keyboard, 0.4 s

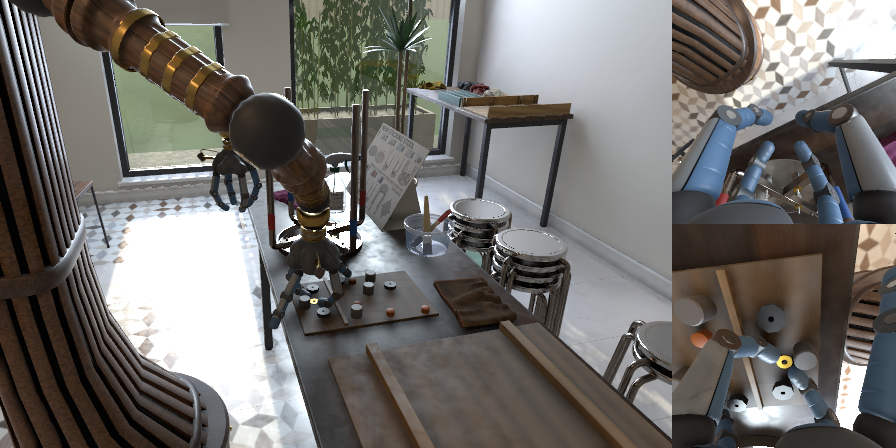R -48 677 1056, 0 100 0, -81 0 59, 23, tips 0 -21 163, 146 0 157, 0 22 163, -145 0 158. L -306 576 1464, 0 100 0, -51 0 86, 52, tips 0 36 179, 36 0 179, 0 -35 179, -36 0 179. Base. Camera 685, 0 40 92, 100 -1 0

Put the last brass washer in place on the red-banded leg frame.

R> r2 x10 thumb 0 3 -2 index -3 0 3 middle 0 -4 -2 ring 2 0 2
